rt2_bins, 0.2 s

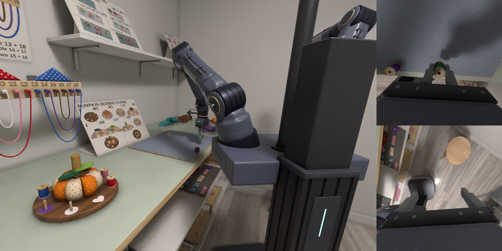R 408 -368 372, 0 0 -100, 0 -100 0, 110. L 454 212 63, 0 0 -100, 85 -53 0, 26. Base. Camera -573 421 378, 97 -12 -23, -11 -99 3

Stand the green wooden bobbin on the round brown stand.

0 128 128 128 128 128 128 0 109 160 134 128 128 128 255 128 128 128
